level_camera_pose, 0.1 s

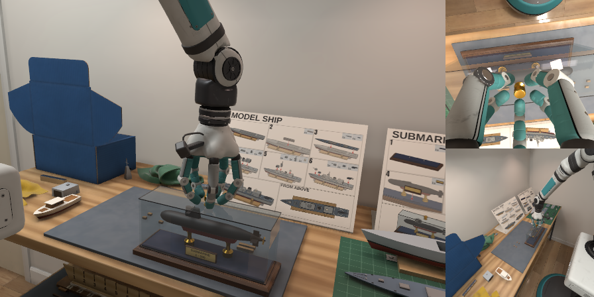R -14 263 611, -3 100 1, -11 -2 99, 34, tips 0 -26 146, 24 -7 146, 15 20 146, -15 20 146, -24 -8 146. Camera 421, 1 26 97, 100 -5 0
R496566403497600501489498599034t500500500i500500500m500500500r500500500l500500500

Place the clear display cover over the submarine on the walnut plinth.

R496566403497600501489498599041t500497500i503499500m503503500r498503500l496499500
